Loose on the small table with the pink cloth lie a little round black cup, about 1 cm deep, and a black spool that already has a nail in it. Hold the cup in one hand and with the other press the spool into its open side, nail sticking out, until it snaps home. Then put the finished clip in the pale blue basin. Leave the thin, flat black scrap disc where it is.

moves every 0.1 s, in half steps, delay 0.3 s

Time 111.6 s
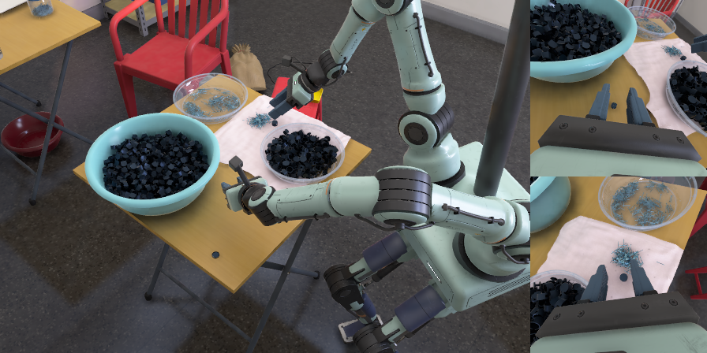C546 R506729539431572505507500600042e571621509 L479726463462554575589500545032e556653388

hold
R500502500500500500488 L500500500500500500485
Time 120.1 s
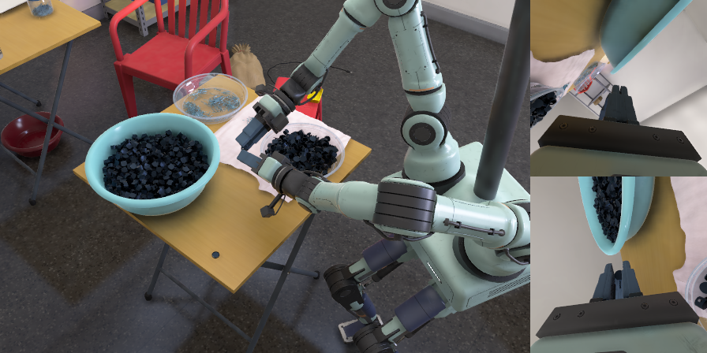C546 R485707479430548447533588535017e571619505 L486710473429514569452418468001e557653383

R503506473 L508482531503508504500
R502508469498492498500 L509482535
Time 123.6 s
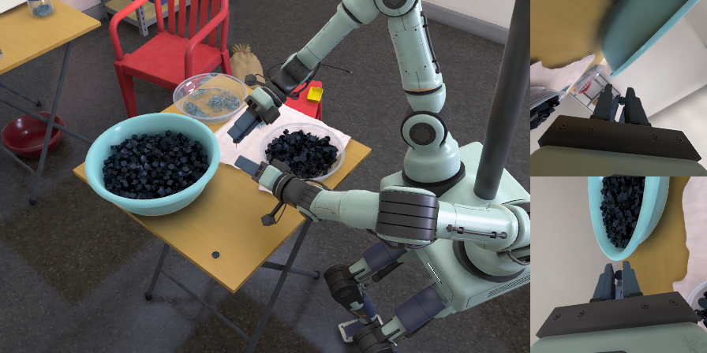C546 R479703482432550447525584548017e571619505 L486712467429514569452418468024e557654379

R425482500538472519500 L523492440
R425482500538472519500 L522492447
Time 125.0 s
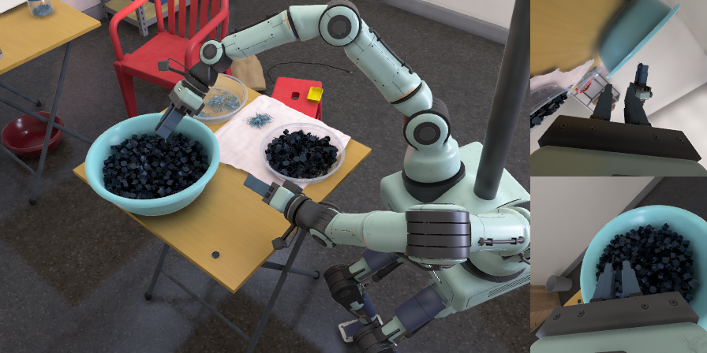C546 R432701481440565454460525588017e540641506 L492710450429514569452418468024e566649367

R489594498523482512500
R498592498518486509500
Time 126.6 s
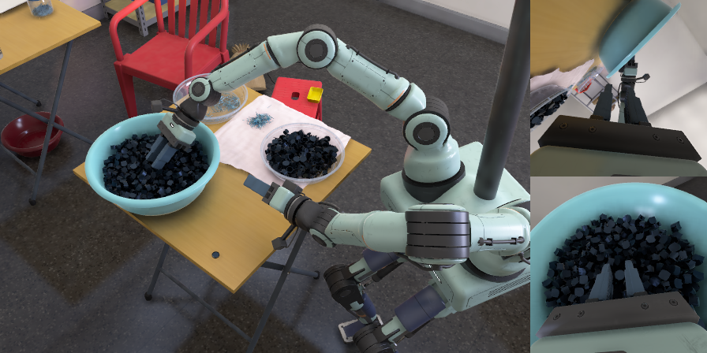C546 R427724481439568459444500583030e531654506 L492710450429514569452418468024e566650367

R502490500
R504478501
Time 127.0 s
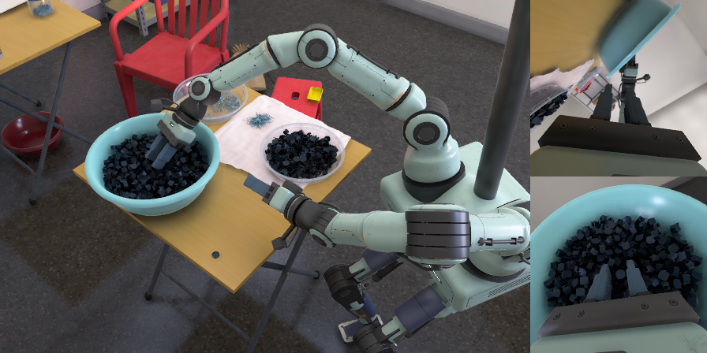C546 R427724481439568459444500583030e531653506 L492710450429514569452418468024e566650367

R514414509
R516402511
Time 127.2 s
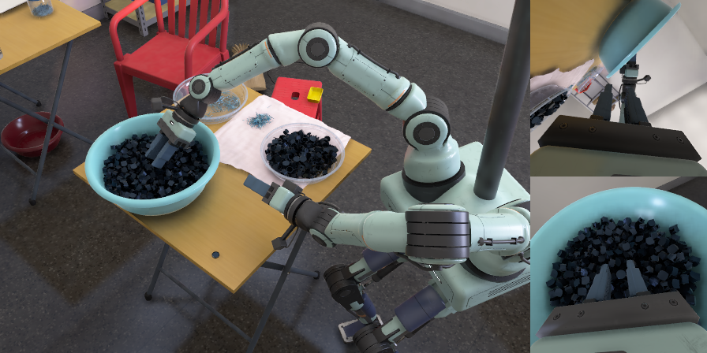C546 R428721481439568459444500583030e532652506 L492710450429514569452418468024e566650367

R516400511
R514410509
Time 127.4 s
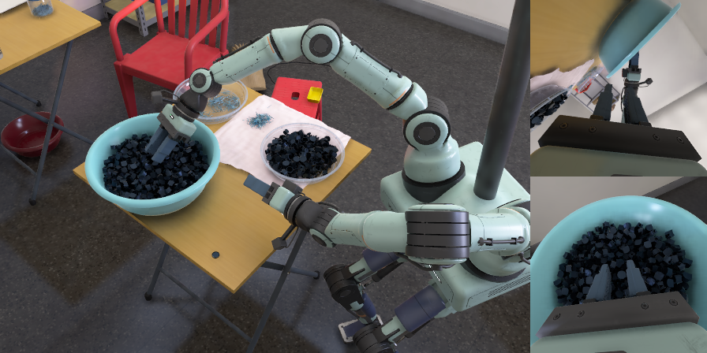C546 R428715481439568459444500583030e534648506 L492710450429514569452418468024e566650367

R512430508
R509450504
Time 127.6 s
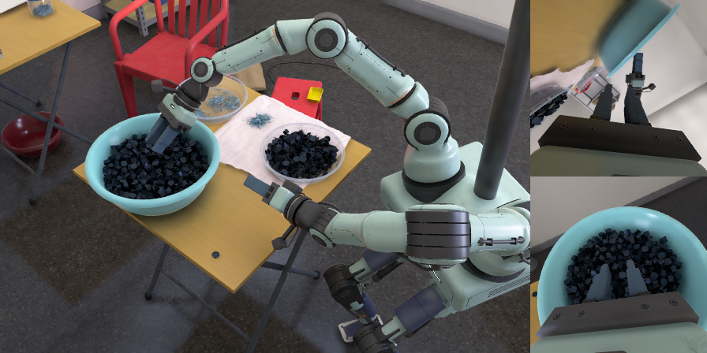C546 R430707482439568459444500583030e537644505 L492710450429514569452418468024e566650367

R505470503
hold
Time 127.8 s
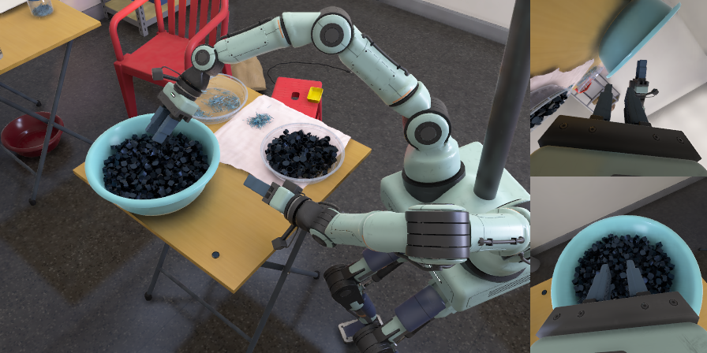C546 R431700483439568459444500583030e539641504 L492710450429514569452418468024e566650367

hold
R500500500
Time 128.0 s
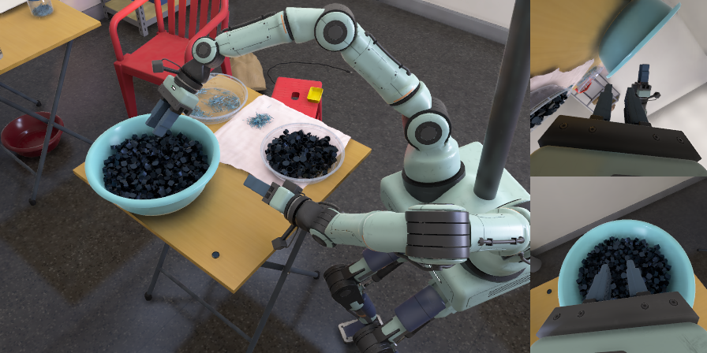C546 R432697483439568459444500583030e540640504 L492710450429514569452418468024e566650367

hold
hold
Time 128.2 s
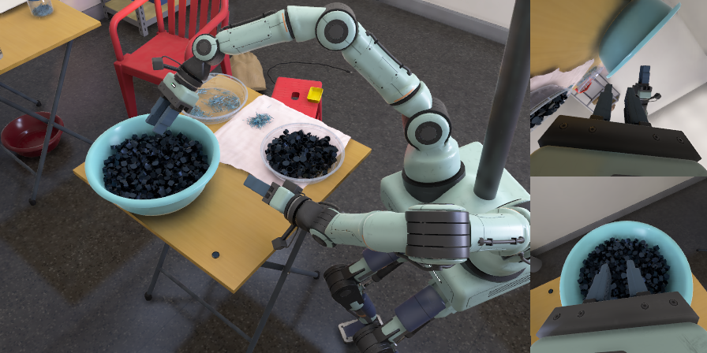C546 R432696484439568459444500583030e540640504 L492710450429514569452418468024e566650367

hold
hold
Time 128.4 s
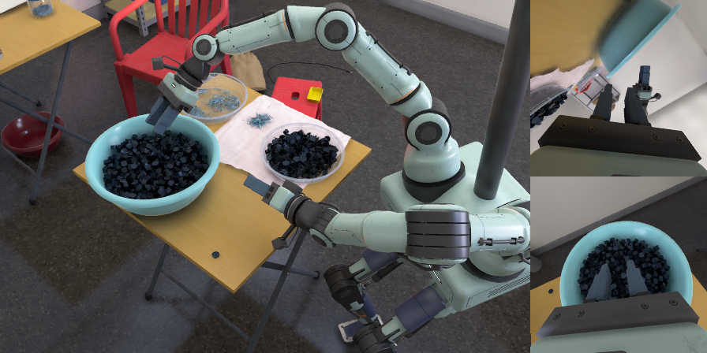C546 R432696484439568459444500583030e540640504 L492710450429514569452418468024e566650367

hold
hold
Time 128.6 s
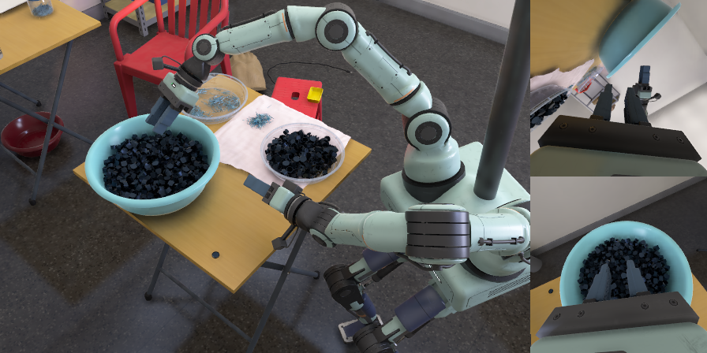C546 R432696484439568459444500583030e540640504 L492710450429514569452418468024e566650367

hold
hold
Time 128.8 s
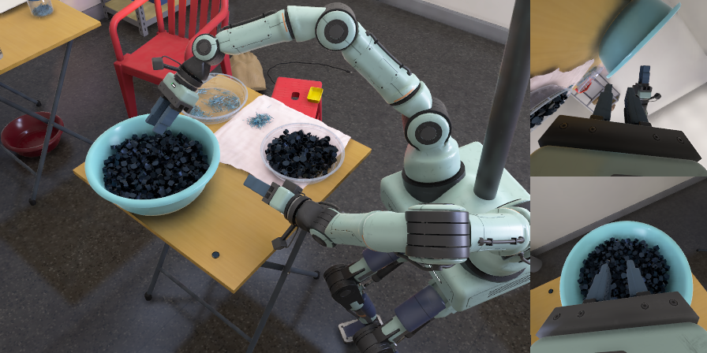C546 R432697484439568459444500583030e540640504 L492710450429514569452418468024e566650367

hold
hold
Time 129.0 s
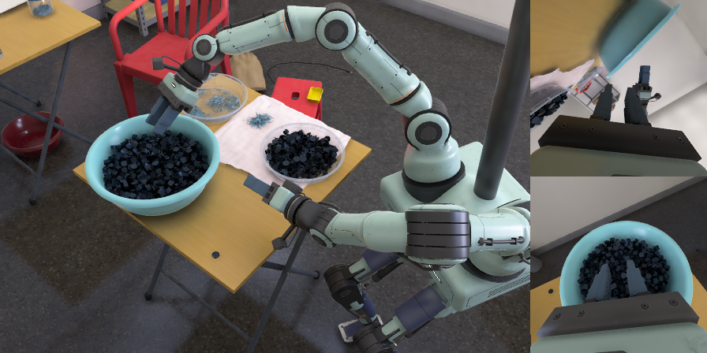C546 R432697484439568459444500583030e540640504 L492710450429514569452418468024e566650367

hold
hold
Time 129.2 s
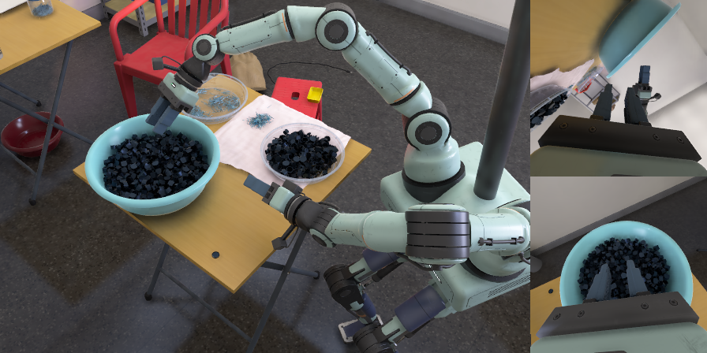C546 R432697484439568459444500583030e540640504 L492710450429514569452418468024e566650367

hold
hold
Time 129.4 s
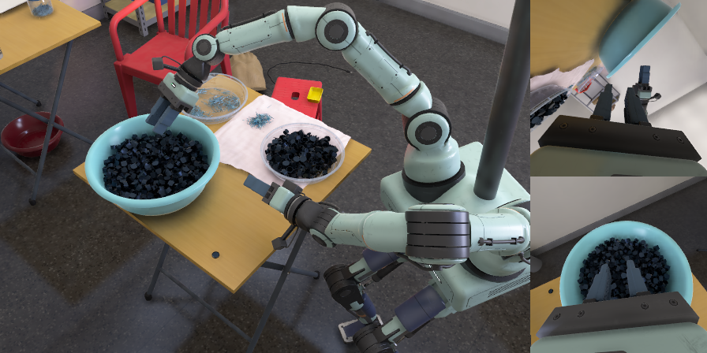C546 R432697484439568459444500583030e540640504 L492710450429514569452418468024e566650367

hold
hold
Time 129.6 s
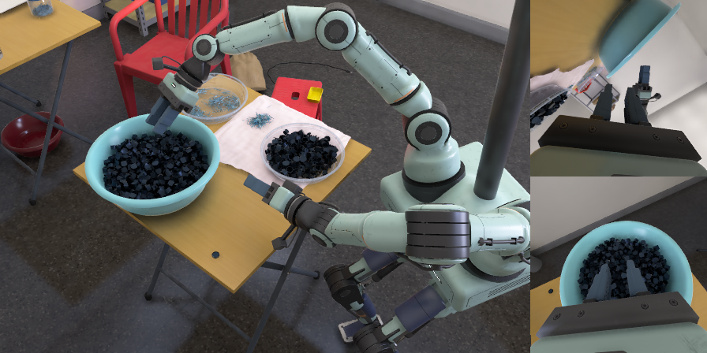C546 R432697484439568459444500583030e540640504 L492710450429514569452418468024e566650367

hold
hold
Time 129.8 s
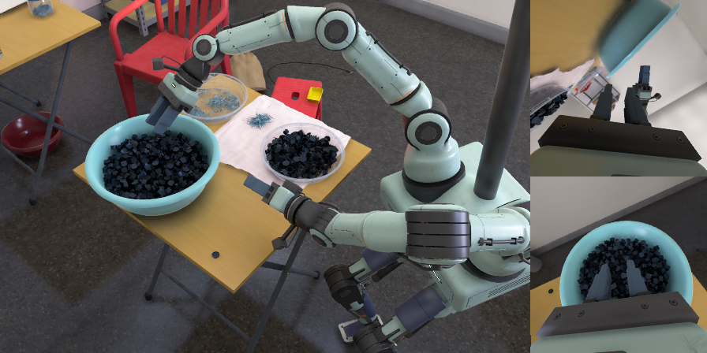C546 R432697484439568459444500583030e540640504 L492710450429514569452418468024e566650367

hold
hold
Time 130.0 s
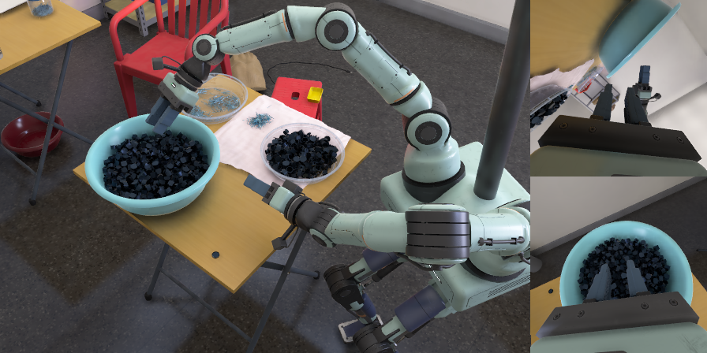C546 R432697484439568459444500583030e540640504 L492710450429514569452418468024e566650367

hold
hold
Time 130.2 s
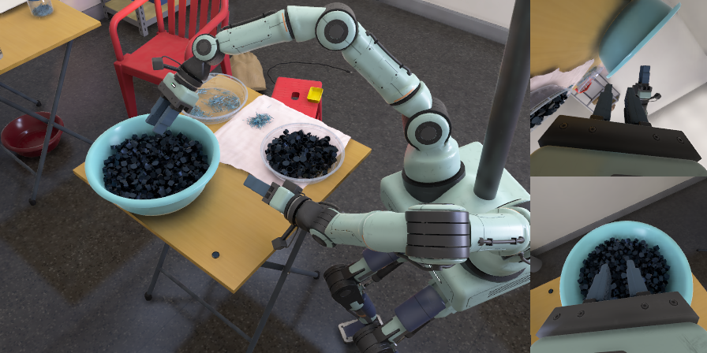C546 R432697484439568459444500583030e540640504 L492710450429514569452418468024e566650367

hold
hold
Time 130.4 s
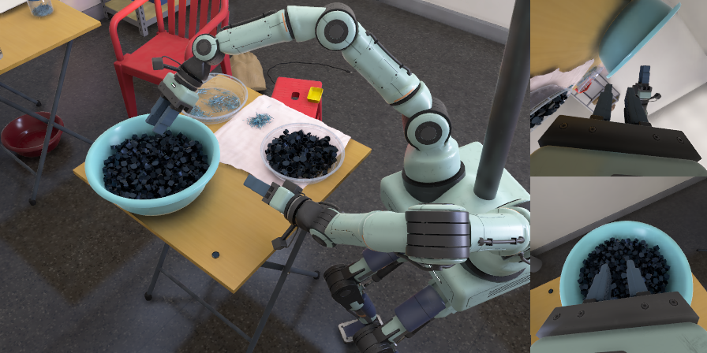C546 R432697484439568459444500583030e540640504 L492710450429514569452418468024e566650367

hold
hold
hold
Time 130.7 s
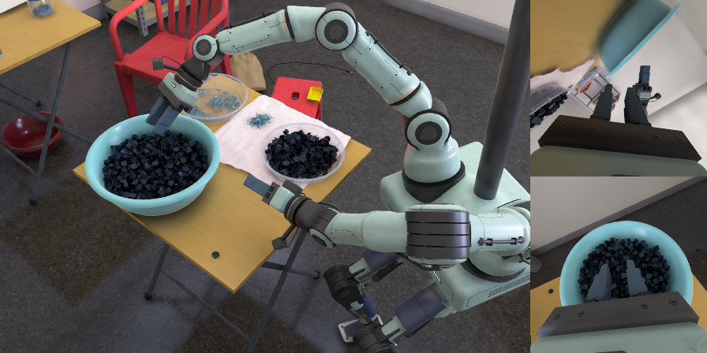C546 R432697484439568459444500583030e540640504 L492710450429514569452418468024e566650367

hold
hold
